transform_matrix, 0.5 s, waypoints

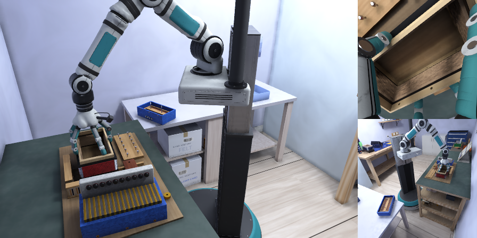R 507 330 949, 0 0 -100, 87 49 0, 128, tips 0 -74 147, 107 -35 135, 40 60 147, -40 59 147, -107 -35 135. Base. Camera 49 1211 1510, 10 -89 -44, -99 -11 -1
matrix: -0.493 0.870 -0.001 0.507 0.870 0.493 -0.002 0.330 -0.001 -0.002 -1.000 0.949; gripper: 0.128; thumb: 0.000 -0.074 0.147; index: 0.107 -0.035 0.135; middle: 0.040 0.060 0.147; ring: -0.040 0.059 0.147; little: -0.107 -0.035 0.135
base: 0.000 0.000 0.000

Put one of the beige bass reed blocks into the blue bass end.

matrix: -0.492 0.870 -0.001 0.507 0.870 0.492 -0.002 0.327 -0.001 -0.002 -1.000 0.958; gripper: 0.113; thumb: 0.000 -0.050 0.147; index: 0.100 -0.033 0.140; middle: 0.034 0.039 0.147; ring: -0.032 0.036 0.146; little: -0.101 -0.032 0.140
